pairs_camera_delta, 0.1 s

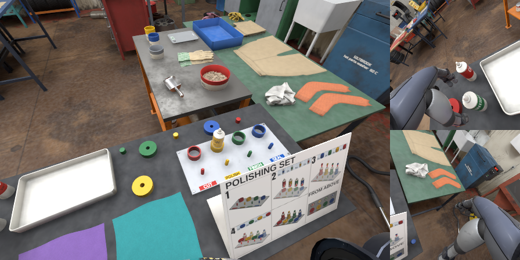R 532 -22 325, 0 62 78, 53 -67 53, 96, tips 15 -12 123, 21 106 124, 4 106 125, -13 107 122, -28 104 102. L -661 225 441, 0 63 78, 55 65 -52, 69, tips 15 -5 125, 24 -89 125, 7 -88 126, -10 -40 66, -22 -39 59. Base. Head -6 51. Camera 1503, 0 -62 -78

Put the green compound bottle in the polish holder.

R: position x=+0 y=+0 z=+0 | L: position x=-1 y=+6 z=+11 grip=+1 thumb thumb_x=+0 thumb_y=+0 thumb_z=+0 index index_x=+0 index_y=+0 index_z=+0 middle middle_x=+0 middle_y=+0 middle_z=+0 ring ring_x=+0 ring_y=+0 ring_z=+0 little little_x=+0 little_y=+0 little_z=+0 | base forward=+0 left=+0 turn_left=+0.0
